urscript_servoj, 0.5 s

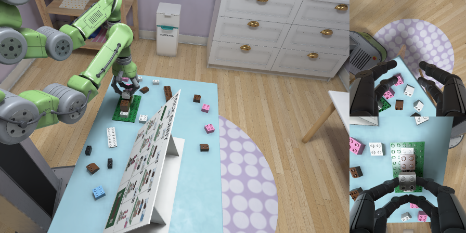R joints -58 23 21 63 129 137 19, 338 236 809, 0 0 -100, -97 23 0, 24, tips 19 -20 145, 18 20 146, -18 6 140, -18 -4 140. L joints 51 -30 80 53 131 131 -56, 299 488 812, 0 0 -100, 73 68 0, 43, tips 18 29 146, 18 -29 147, -18 -28 146, -18 29 146. Torso joints 660. Base. Camera 389 -518 1498, 14 64 -75, 99 -14 7
servoj([-1.0039, 0.4071, 0.3629, 1.1030, 2.2472, 2.3985, 0.3328]) # right
rq_move(206) # right
set_thumb([0.019, -0.020, 0.145]) # right
set_index([0.018, 0.020, 0.146]) # right
set_middle([-0.018, 0.006, 0.140]) # right
set_ring([-0.018, -0.004, 0.140]) # right
servoj([0.8861, -0.5241, 1.3974, 0.9328, 2.2950, 2.2862, -0.9750]) # left
rq_move(169) # left
set_thumb([0.018, 0.029, 0.146]) # left
set_index([0.018, -0.029, 0.147]) # left
set_middle([-0.018, -0.028, 0.146]) # left
set_ring([-0.018, 0.029, 0.146]) # left
set_torso([0.660])
set_base([0.000, 0.000, 0.0000])

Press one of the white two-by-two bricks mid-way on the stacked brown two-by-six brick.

servoj([-1.0038, 0.4177, 0.3111, 1.0943, 2.3037, 2.3212, 0.3870]) # right
rq_move(235) # right
set_thumb([0.018, 0.014, 0.127]) # right
set_index([0.018, -0.026, 0.116]) # right
set_middle([-0.018, -0.022, 0.121]) # right
set_ring([-0.018, 0.024, 0.121]) # right
servoj([0.8838, -0.5260, 1.3960, 0.9358, 2.2950, 2.2825, -0.9708]) # left
